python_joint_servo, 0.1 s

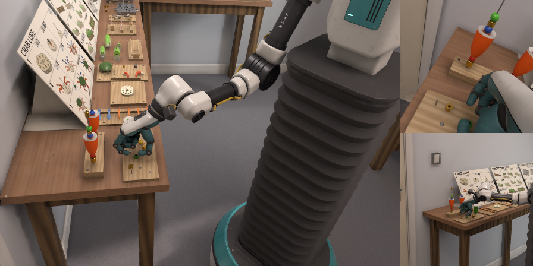R joints 10 8 83 -11 -55 51, 528 -323 30, 21 17 -96, 75 -66 4, 12, tips 18 28 106, 17 66 108, 7 44 74, -10 40 66, -22 39 60. Torso joints 449. Base. Camera 949 247 691, -61 -49 -62, -69 72 10
arm.servo_j([0.178, 0.136, 1.446, -0.186, -0.955, 0.886])
arm.gripper.move(0.012)
arm.move_thumb(0.018, 0.028, 0.106)
arm.move_index(0.017, 0.066, 0.108)
arm.move_middle(0.007, 0.044, 0.074)
arm.move_ring(-0.010, 0.040, 0.066)
arm.move_little(-0.022, 0.039, 0.060)
torso.move(0.449)
base.move(0.000, 0.000, 0.000)

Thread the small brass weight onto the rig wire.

arm.servo_j([0.229, 0.070, 1.371, -0.351, -0.970, 1.042])
arm.move_index(0.017, 0.066, 0.107)
arm.move_middle(0.007, 0.044, 0.073)
arm.move_ring(-0.010, 0.041, 0.066)
arm.move_little(-0.021, 0.039, 0.060)
